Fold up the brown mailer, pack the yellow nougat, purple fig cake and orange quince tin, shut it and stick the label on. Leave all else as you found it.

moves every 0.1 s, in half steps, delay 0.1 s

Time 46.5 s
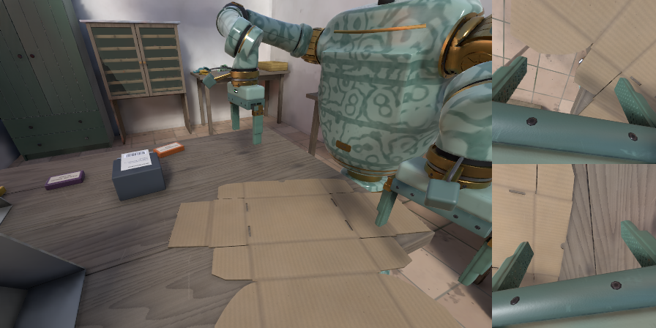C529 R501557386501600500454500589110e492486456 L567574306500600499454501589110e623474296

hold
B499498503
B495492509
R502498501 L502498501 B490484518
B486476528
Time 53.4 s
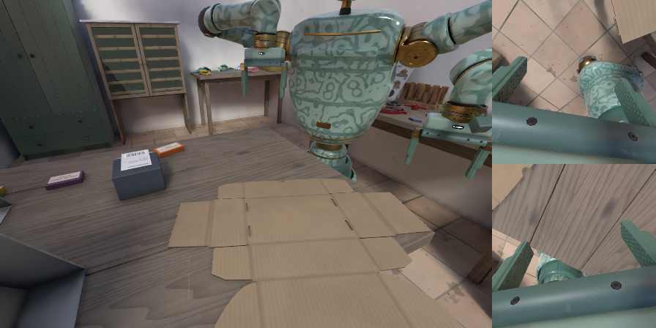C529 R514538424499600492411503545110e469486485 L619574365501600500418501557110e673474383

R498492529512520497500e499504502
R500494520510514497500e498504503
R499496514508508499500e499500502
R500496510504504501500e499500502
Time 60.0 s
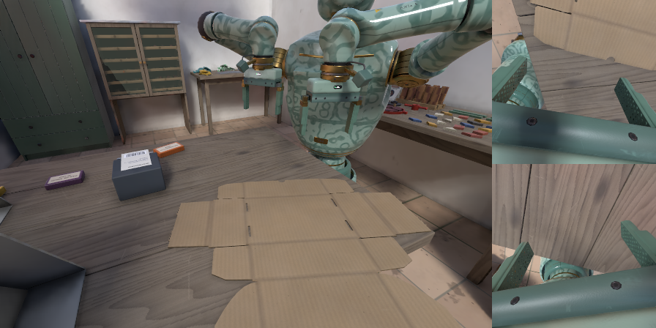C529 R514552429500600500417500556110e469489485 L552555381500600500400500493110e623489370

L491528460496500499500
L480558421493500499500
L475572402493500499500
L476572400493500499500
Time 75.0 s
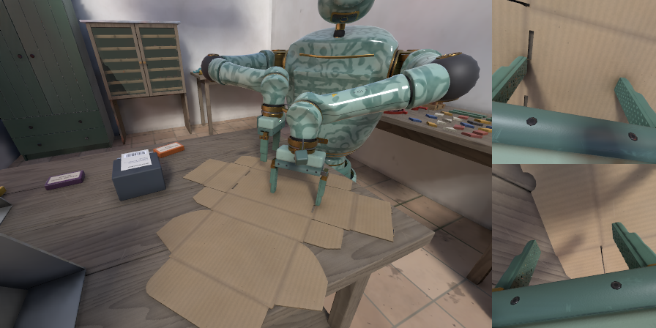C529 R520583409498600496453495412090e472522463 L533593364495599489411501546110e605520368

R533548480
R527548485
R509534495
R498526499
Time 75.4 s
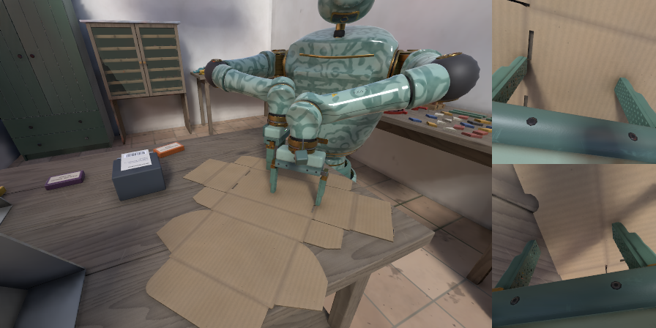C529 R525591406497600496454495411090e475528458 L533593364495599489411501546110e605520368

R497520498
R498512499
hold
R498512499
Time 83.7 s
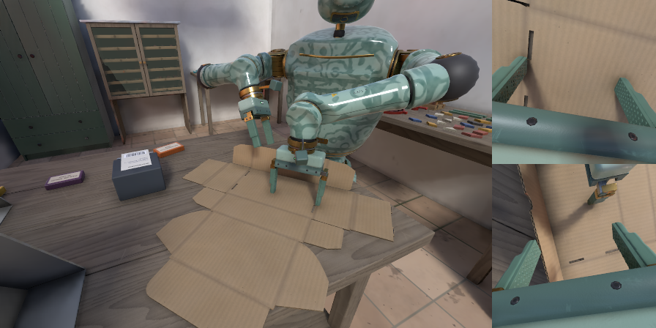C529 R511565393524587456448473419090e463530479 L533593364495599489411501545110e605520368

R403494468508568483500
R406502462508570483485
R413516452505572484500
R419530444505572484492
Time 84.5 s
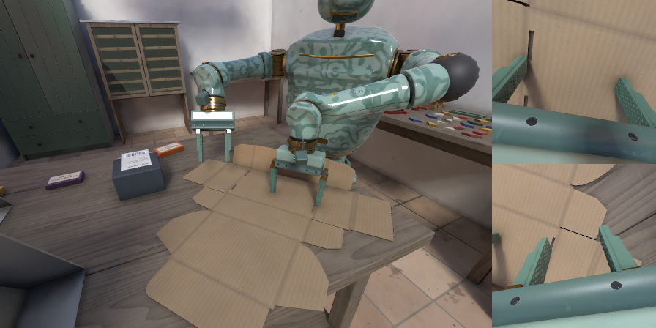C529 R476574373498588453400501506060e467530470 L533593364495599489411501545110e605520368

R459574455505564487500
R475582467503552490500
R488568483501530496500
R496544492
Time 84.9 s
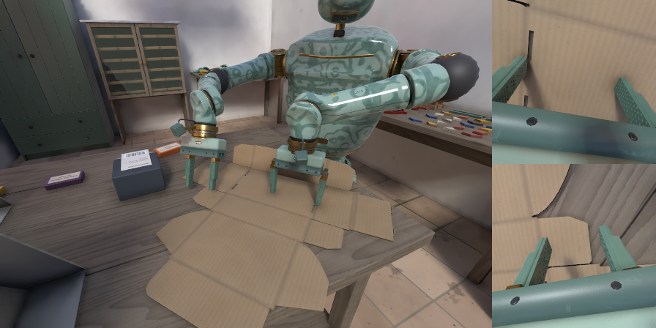C529 R470588366489591459410508542060e474535461 L533593364495599490411501545110e605520368

R500530497
R498522499
R500514500
hold
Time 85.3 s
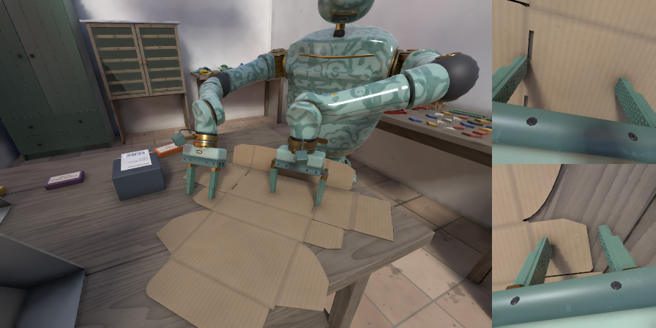C529 R470592366488590458410508542060e475537461 L533593364495599489411501545110e605520368

hold
R505510497
R515504491
R519502489
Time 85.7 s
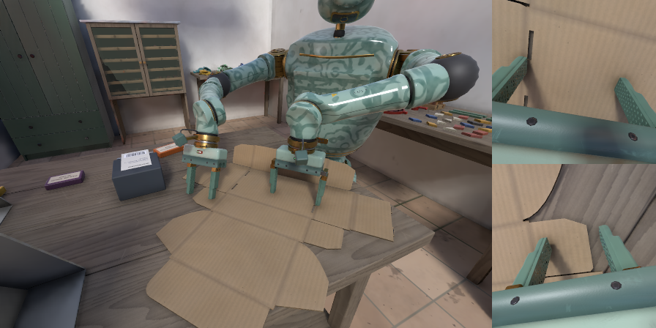C529 R470592366487590459410507543061e475537460 L533593364495599489411501545110e605520368

hold
R500500497
R500500497
R502502497
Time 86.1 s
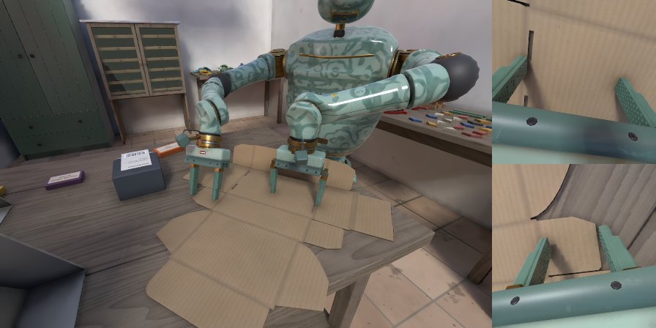C529 R472591365488590459410507542060e476537459 L533593364495599489411501545110e605520368

hold
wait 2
R500502497
R504502495
R507502495
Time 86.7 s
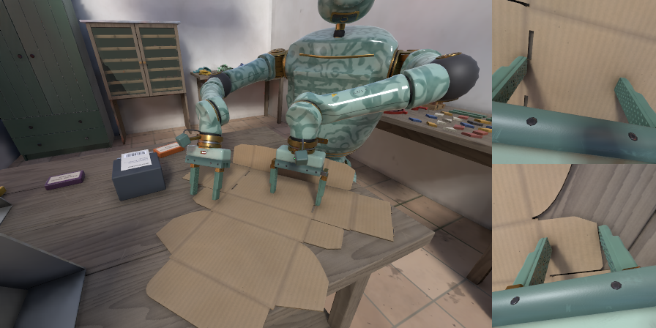C529 R473591365488590459410508542060e476537459 L533593364495599489411501545110e605520368

R508504493
R508502493
R508502493
hold
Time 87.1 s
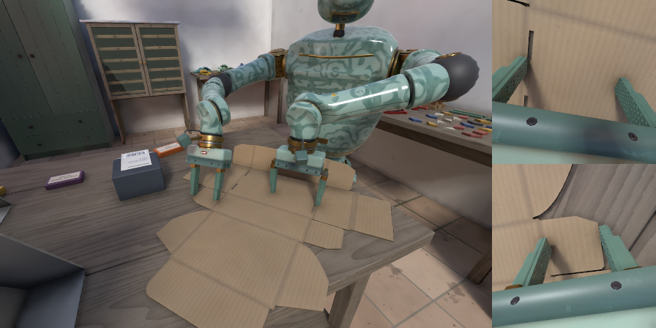C529 R473591365487590459410507543062e477537459 L533593364495599489411501545110e605520368

hold
R508498496
R510492497
R512486497498500496500
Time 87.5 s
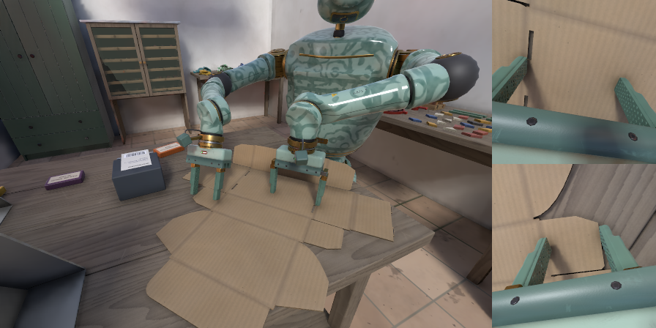C529 R473591365487590459410506543062e476536459 L533593364495599490411501545110e605520368

R514482495
R515478494
R518476494
R519474492
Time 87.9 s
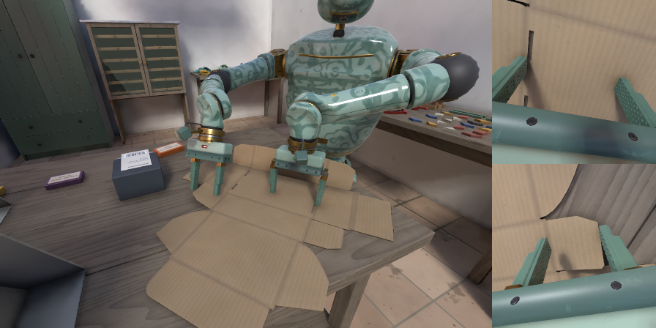C529 R474586365487590459410507543062e476535459 L533593364495599490411501545110e605520368

R520476490
R515486491
hold
hold
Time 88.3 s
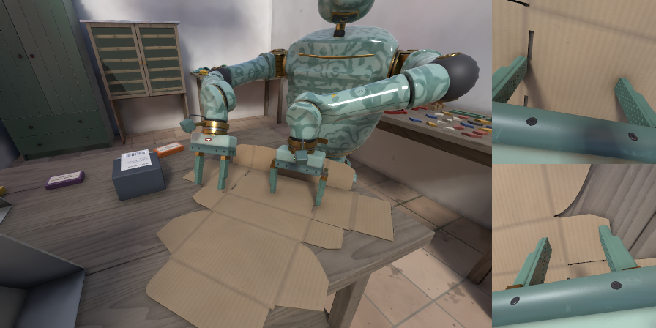C529 R477582363489590458410508542060e476532458 L533593364495599489411501545110e605520368

hold
hold
hold
R497504498
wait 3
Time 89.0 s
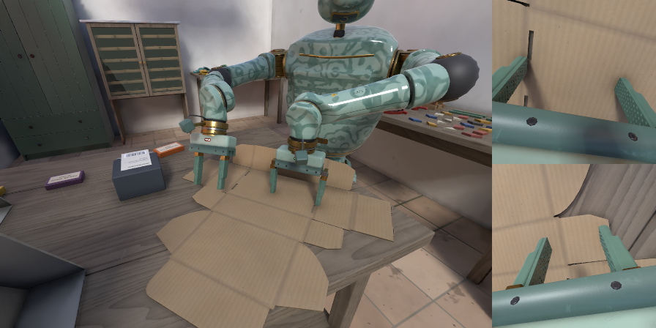C529 R477582363489590458410508543060e476532458 L533593364495599489411501545110e605520368

R481526508
R465546516
R470548512
R489536504502498501500
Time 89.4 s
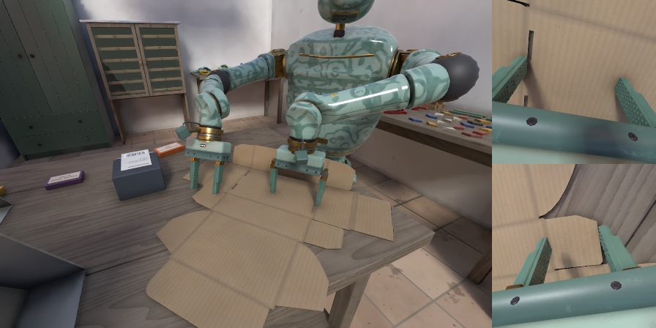C529 R472589366489590458410508543060e475536460 L533593364495599489411501545110e605520368

R498526499
R500522497500500500500
R500514497
hold
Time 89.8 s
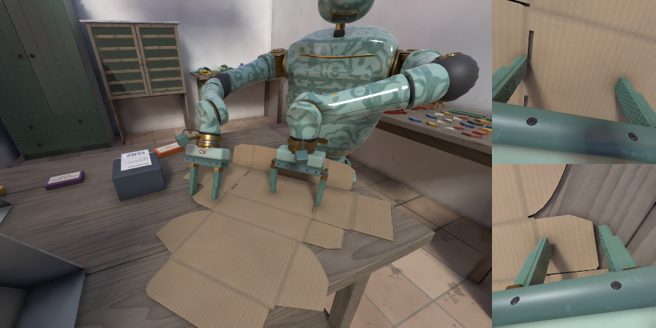C529 R472592366488590458410507542060e475538460 L533593364495599489411501545110e605520368

hold
hold
R504512495
R515506491
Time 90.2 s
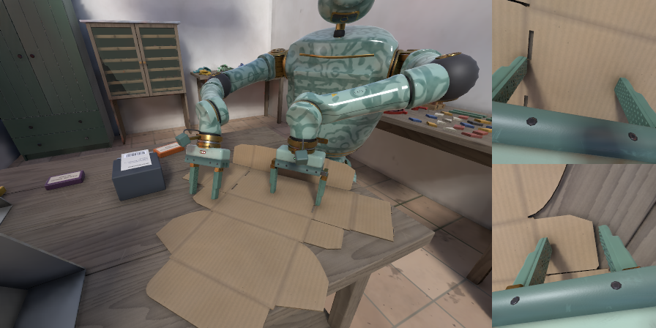C529 R472592366487590459410507542060e475538460 L533593364495599489411501545110e605520368

R520504488
hold
hold
hold
hold
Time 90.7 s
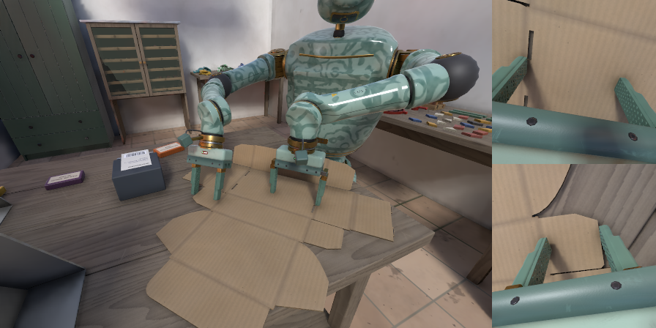C529 R473592365487590459410506543061e476537459 L533593364495599489411501545110e605520368

hold
hold
R509502492
hold
R511502493
hold
R511502493
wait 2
R512496491
R512490491498498496500
R512484491
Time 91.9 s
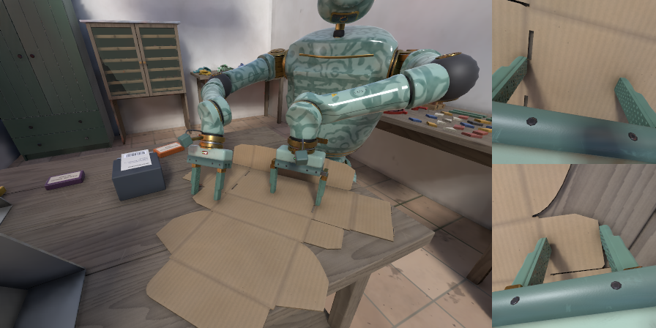C529 R473591365487590459410506543062e476537459 L533593364495599489411501545110e605520368

R515482491
R516478490
R517474488
R520474488
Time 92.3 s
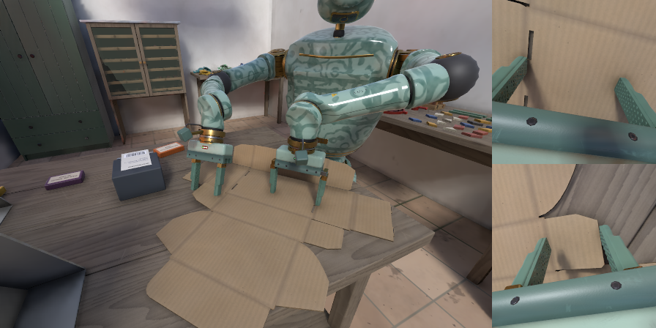C529 R474587365487590459410507543062e476535459 L533593364495599489411501545110e605520368

R520476488
R516488490
R512498491
hold
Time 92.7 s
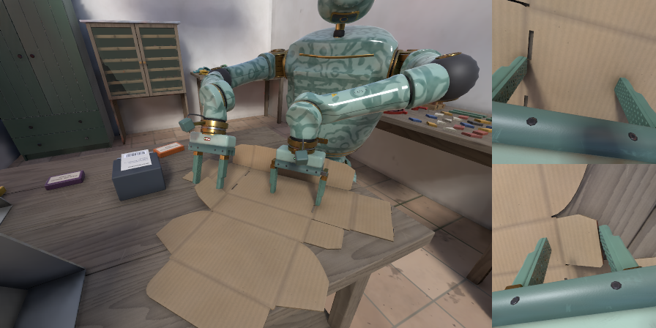C529 R476582364487590459410507543061e476533458 L533593364495599489411501545110e605520368

hold
R500516497
R490528503
R486534505
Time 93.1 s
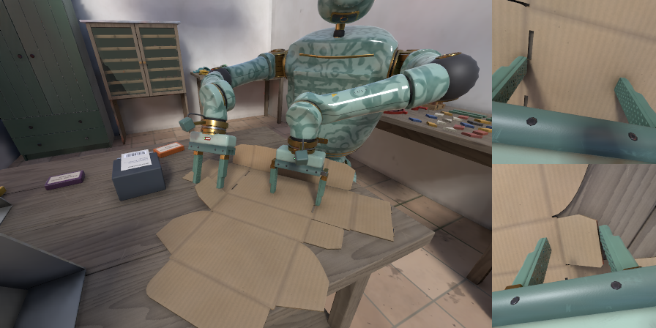C529 R475583364488590459410507542061e476534459 L533593364495599489411501545110e605520368

R486532505
R492530504
R497524500
R502514497497498495500
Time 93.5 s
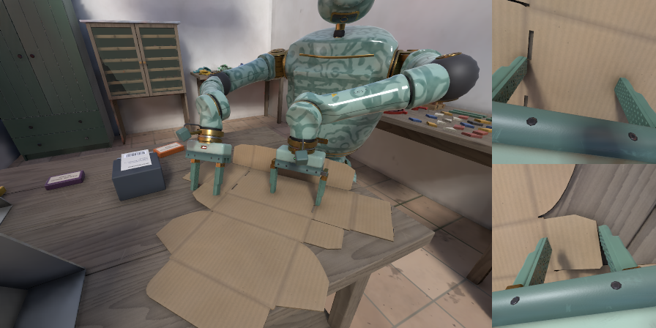C529 R473589365489590458410508542060e476537460 L533593364495599489411501545110e605520368

R507504495495494491500
R508496496494494488500
R509490495495494486500
R511484496495492486500
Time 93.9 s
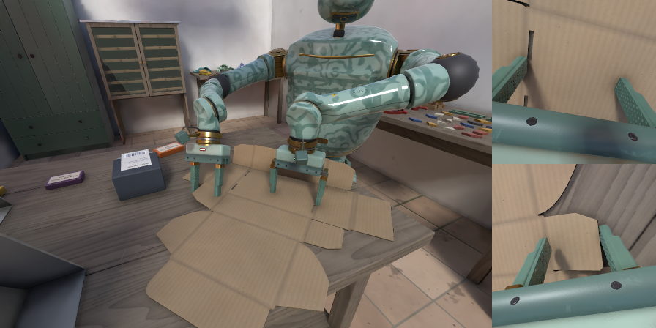C529 R474589365496589455409515539061e474538462 L533593364495599489411501545110e605520368

R515476494494492485500
R516474492494492485500
R519472489496494489500
R521474486500500500500
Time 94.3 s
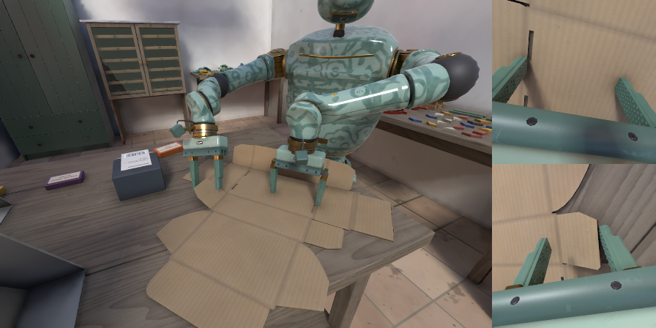C529 R476583365506587451409525534061e473537463 L533593364495599489411501545110e605520368

R526476483504504508500
R529480479507506513500
R527488478511510519474
R509512472516512522500
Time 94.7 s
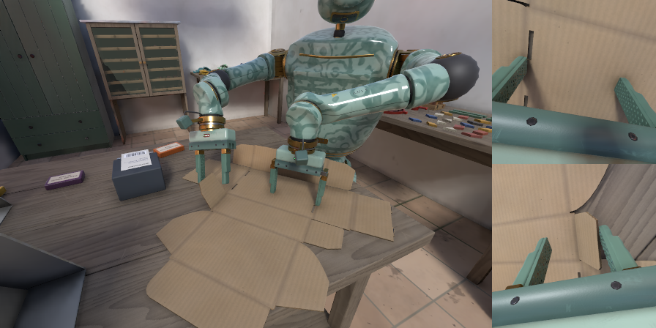C529 R481578361498589454409518537058e477532457 L533593364495599489411501545110e605520368

R493536469518510519473
R492538478519508512500
R498526493516506505500
R500514500510502503500
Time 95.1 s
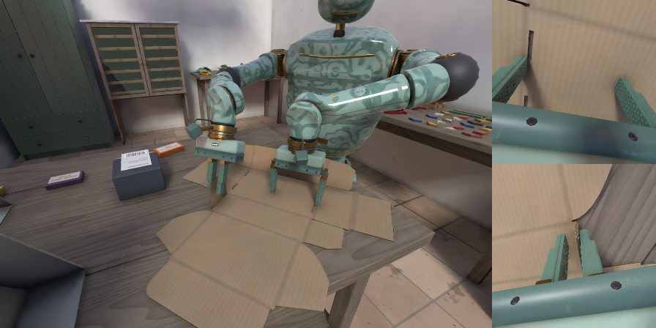C529 R481583357486593465410503544016e486532448 L533593364495599489411501545110e605520368

R500508500504500501500
hold
R500502497
R500502497500500500495
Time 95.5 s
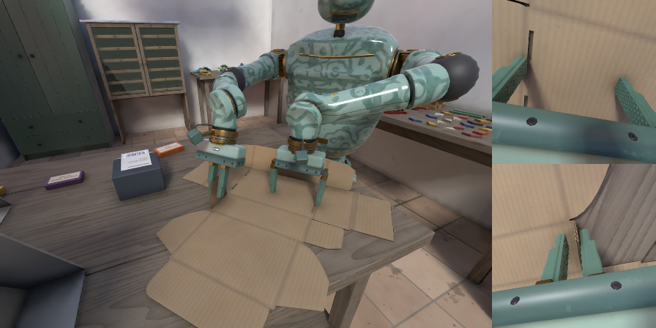C529 R482585357485594469411500545016e489532446 L533593364495599489411501545110e605520368

hold
R497502498500500500497
hold
R500502497500500500497
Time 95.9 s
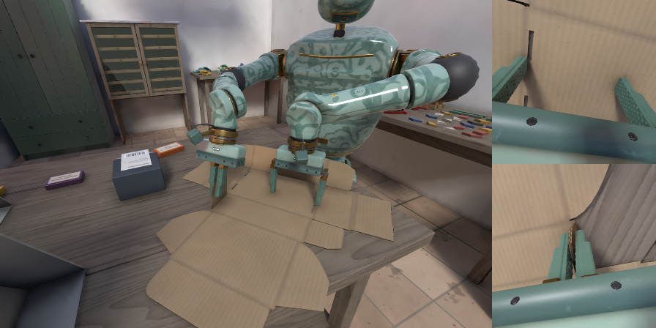C529 R481585357485594469411500545006e489532446 L533593364495599489411501545110e605520368

hold
R502502497
R500498503
R500492510e482488514
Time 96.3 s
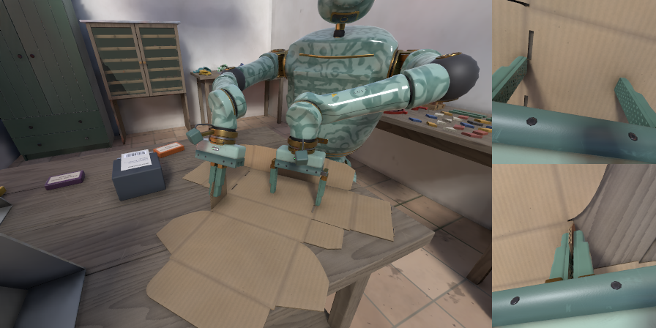C529 R481584357484594469411500545003e488532446 L533593364495599490411501545110e605520368

R504484518498502499505
R510478523
R516476528503500500500
R519478530500498500500
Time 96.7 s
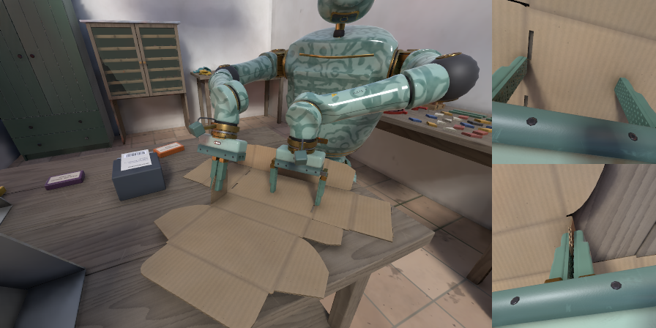C529 R482581362482593467412500547003e483529451 L532593364495599490412500547110e605520368

R521482534
R522486537501498498500
R526490538501498498500
R528496539501496498505
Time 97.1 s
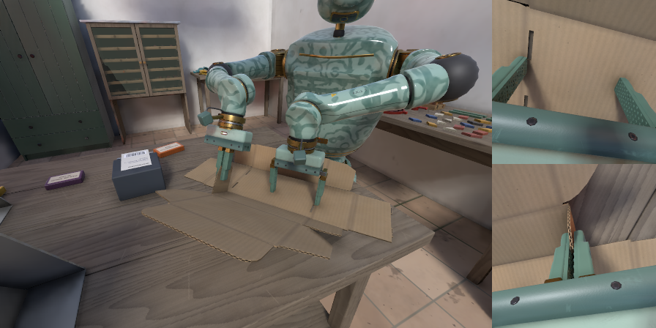C529 R486579369481591464412500548003e476528457 L532593365495599490412501548110e605520368

R528504539501496498500
R526512538
R494502485503500500500 L500502497500500500500
R485500470504500498500
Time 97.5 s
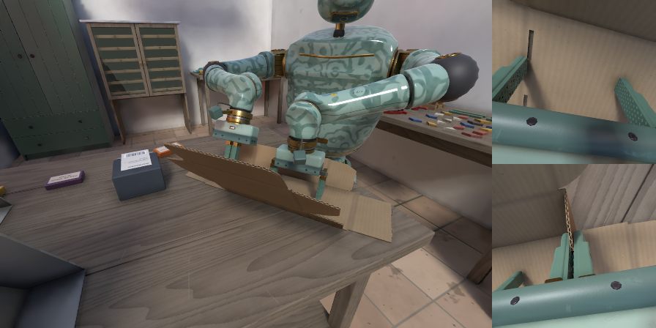C529 R488578373481591464412500547003e474528460 L533593365496599491412501548110e605520368

R491500483
hold
hold
L500506500
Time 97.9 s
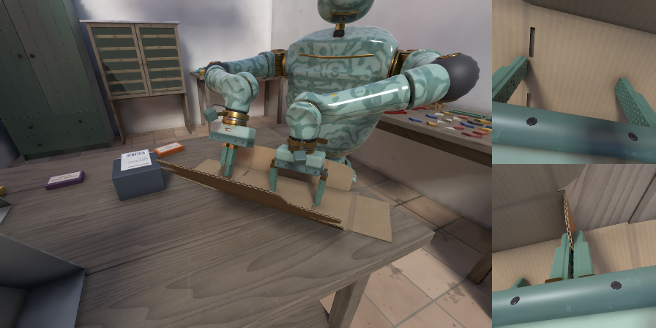C529 R487578371481592465412500547003e475528459 L532593364495599491412500548110e605520368

L500510500
L500514500
R502500501 L500516500
R505500507500498500500
R509502512500496500500
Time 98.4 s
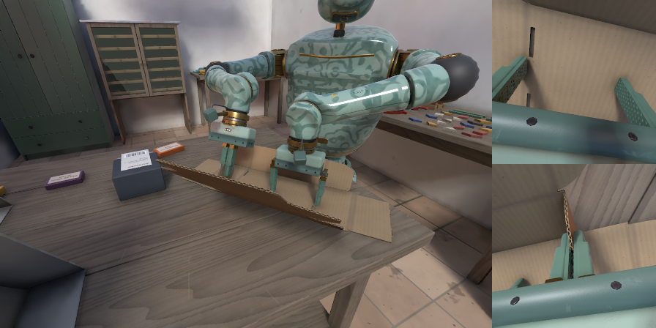C529 R487578371481591464412500547003e475528459 L532593364495599491412500548110e605520368

R512504517500494500500 L500516500
R516508522
R517512524501498498500
R517514524
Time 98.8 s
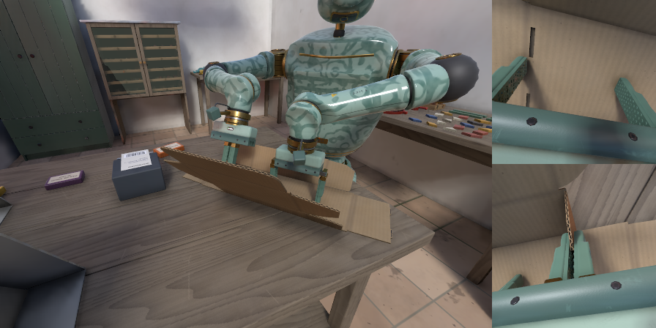C529 R488579374480590462411500546004e472529462 L532593365495599491413500549110e605521368

R517518524
R517520521504496498500
R515520520503496500500
R513520515
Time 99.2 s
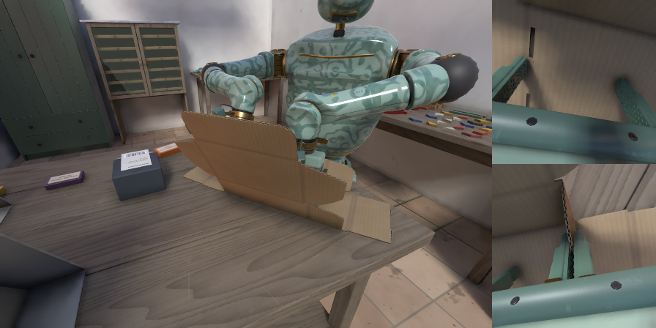C529 R490580378479590461411500547004e471529464 L532593365495599491413500549110e605521368

R512520514
R510522513504498498500
R510520510
R508518509
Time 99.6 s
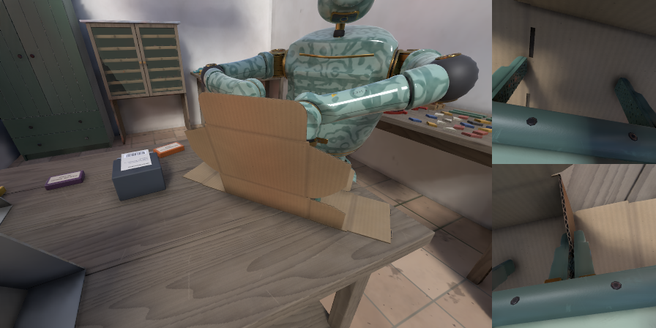C529 R491583381479589460411500547004e470531466 L532593365495599491413500549110e605521368

R506516505
hold
hold
hold
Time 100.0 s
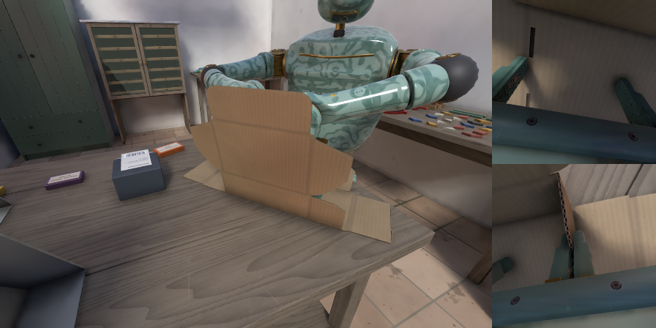C529 R492584381479590461411500546003e470531467 L532593365495599491413500549110e605521368

R504514501503498500490
R506520502
R505524504
R504528501
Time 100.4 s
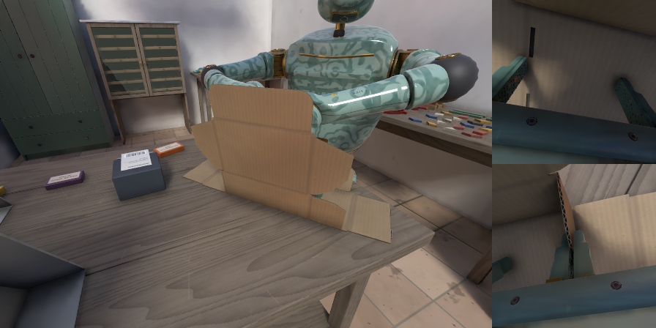C529 R492584382478589459412500547003e469532467 L532593365495599490413500549110e605521368

R504528501
hold
hold
R501524498507496498500
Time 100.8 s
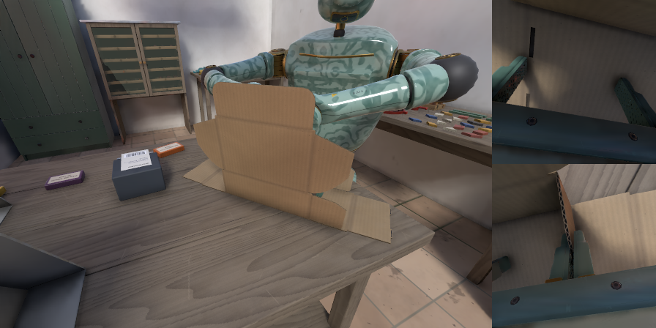C529 R492585382478589459412500547003e469532467 L532593365495599490413500549110e605521368

hold
R502524497
R502524497506498499500
R503522500496498502500
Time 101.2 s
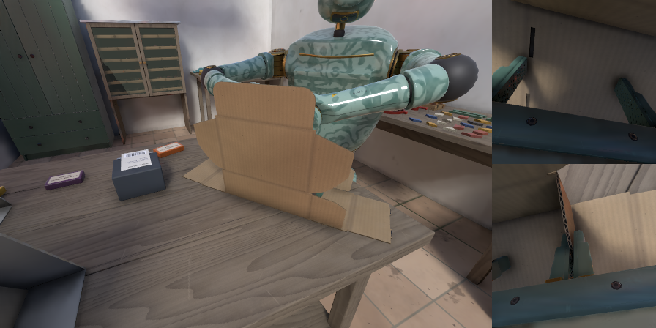C529 R492585382478588459412500547002e469532467 L532593365495599490413500549110e605521368

R503522502487498507500
R502520504487498507500
R503520502489498507500
R503518502493498505500
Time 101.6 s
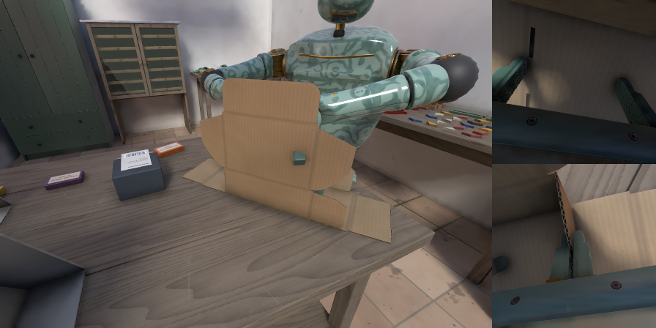C529 R493587383473581448412501547002e468536471 L532593364495599491412500548110e605521368

R504518501496498502500
hold
R504518501499498502500
hold
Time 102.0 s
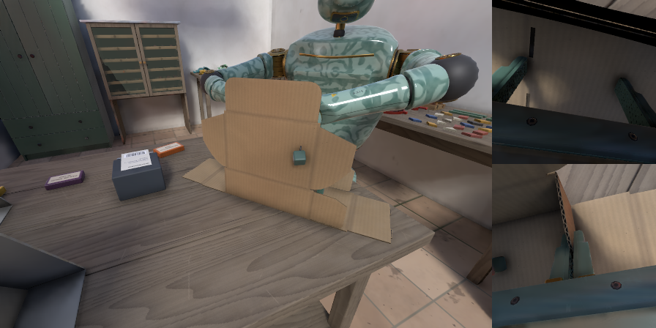C529 R493587383472580446412501547002e468536472 L532593364495599491412500548110e605521368

hold
L510486500
L522458497499502502495
R503518502 L534446486492520514500
L544456473486540525500
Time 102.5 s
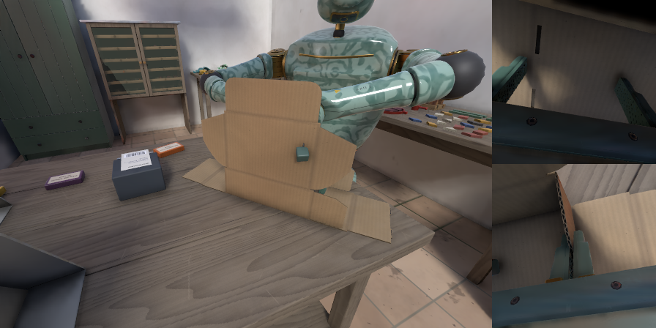C529 R493587383472580446412501547002e468536472 L535589364495599490413500549108e608518367

L551470467483550532495
L556482465481552534500
L557486463480554535495
L555486462480554535500
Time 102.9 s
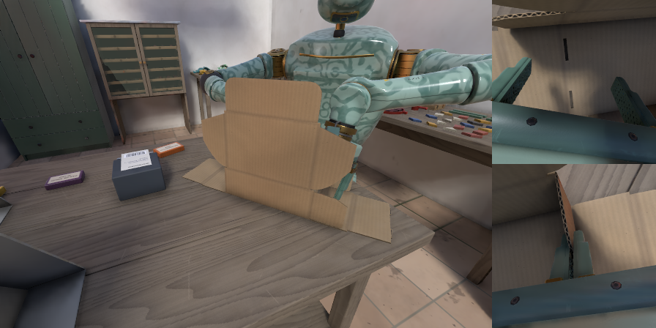C529 R493587383472580446412501547002e468536472 L547582357466593484439491579095e641522362

L551486461481554534495
L546486455481556534500
L532488443480556535495
L519490434480552535500
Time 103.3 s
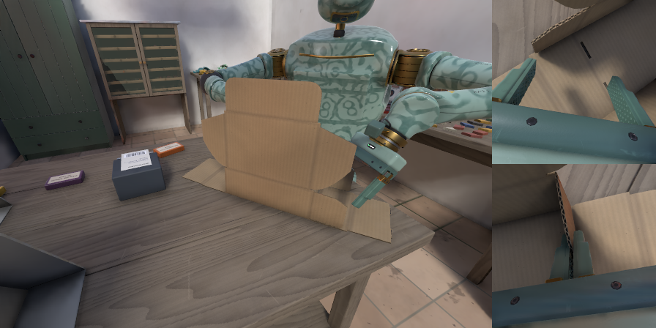C529 R493587383472580446412501547002e468536472 L557579348439579492478493597085e663529367

L510494426485538526495
L501498424489524517500
L479508436494512508495
L460514451
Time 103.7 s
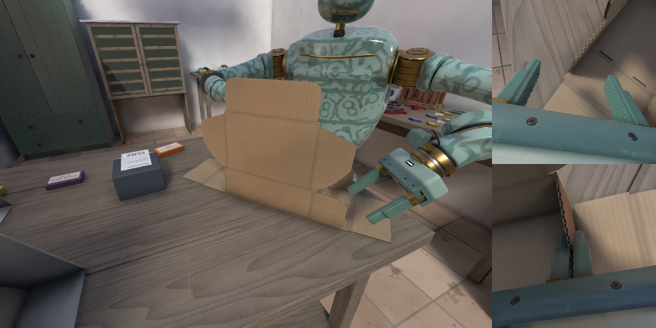C529 R493587383472580446412501547002e468536472 L559578333426567502503500600075e660535367

L442516480500500500495
L438514508
L455514515498498499495
hold
